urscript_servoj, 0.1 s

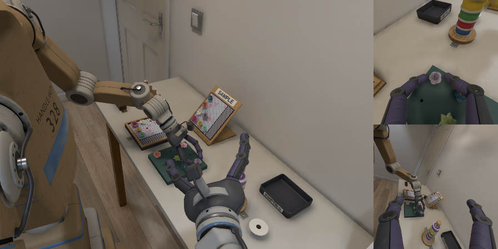R joints -2 53 23 123 -56 33 126, 350 -234 372, 35 93 -7, 86 -29 43, 126, tips 0 -74 146, 0 74 147. L joints 25 13 -33 78 -39 -38 119, 491 67 32, 48 -50 -72, -72 -69 -1, 33, tips 0 25 146, 0 -24 147. Torso joints 569. Base. Camera 157 -562 718, 33 73 -60, 92 -38 5
servoj([-0.0385, 0.9247, 0.3936, 2.1452, -0.9793, 0.5809, 2.1917]) # right
rq_move(0) # right
set_thumb([0.000, -0.074, 0.146]) # right
set_index([0.000, 0.074, 0.147]) # right
servoj([0.4403, 0.2278, -0.5687, 1.3674, -0.6780, -0.6549, 2.0844]) # left
rq_move(188) # left
set_thumb([0.000, 0.025, 0.146]) # left
set_index([0.000, -0.024, 0.147]) # left
set_torso([0.569])
set_base([0.000, 0.000, 0.0000])

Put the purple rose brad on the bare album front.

servoj([0.4398, 0.2288, -0.5683, 1.3670, -0.6770, -0.6537, 2.0834]) # left
rq_move(191) # left
set_thumb([0.000, 0.022, 0.146]) # left
set_index([0.000, -0.022, 0.147]) # left
set_base([0.000, 0.000, 0.0001])
